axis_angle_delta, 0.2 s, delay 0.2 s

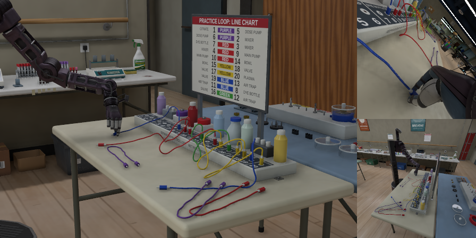R 188 -610 13, -2 2 -100, -81 -58 0, 5, tips 12 25 106, 13 47 106, 6 36 62, -8 34 55, -18 33 50. Base. Camera -1643 -1391 526, 94 26 -22, 27 -96 0

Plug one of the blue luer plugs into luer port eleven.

position: -0.2 0.1 -0.3; rotation: 0.22 0.90 0.38 0.4; gripper: 0.0; thumb: 0.3 2.2 -0.8; index: 0.3 -1.8 -0.8; middle: 0.0 0.0 -0.3; ring: 0.0 0.0 -0.3; little: 0.0 0.0 -0.1
base: 0.0 0.0 0.0
